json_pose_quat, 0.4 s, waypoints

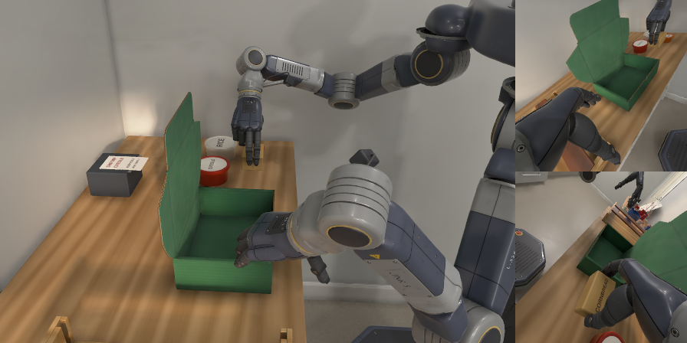R 509 -203 134, -1 0 -100, -1 100 0, 80, tips 15 -1 125, 24 94 125, 6 94 125, -10 41 58, -21 40 53. L 431 282 191, -17 -30 -94, -87 49 0, 96, tips 15 12 123, 21 -106 124, 4 -106 125, -13 -107 122, -28 -104 102. Base. Camera 458 761 608, 4 -87 -48, -100 -5 2
{"right": {"position": [0.509, -0.203, 0.134], "rotation": [0.004, 0.003, -1.000, 0.000], "gripper": 0.080, "thumb": [0.015, -0.001, 0.125], "index": [0.024, 0.094, 0.125], "middle": [0.006, 0.094, 0.125], "ring": [-0.010, 0.041, 0.058], "little": [-0.021, 0.040, 0.053]}, "left": {"position": [0.431, 0.282, 0.191], "rotation": [0.151, 0.496, -0.850, 0.089], "gripper": 0.096, "thumb": [0.015, 0.012, 0.123], "index": [0.021, -0.106, 0.124], "middle": [0.004, -0.106, 0.125], "ring": [-0.013, -0.107, 0.122], "little": [-0.028, -0.104, 0.102]}, "base": [0.000, 0.000, 0.000]}

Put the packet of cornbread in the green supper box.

{"right": {"position": [0.488, -0.107, 0.135], "rotation": [0.001, 0.003, -1.000, -0.001], "gripper": 0.066, "thumb": [0.015, 0.011, 0.126], "index": [0.023, 0.087, 0.126], "middle": [0.005, 0.088, 0.125], "ring": [-0.010, 0.042, 0.056], "little": [-0.021, 0.041, 0.052]}, "left": {"position": [0.430, 0.282, 0.191]}}
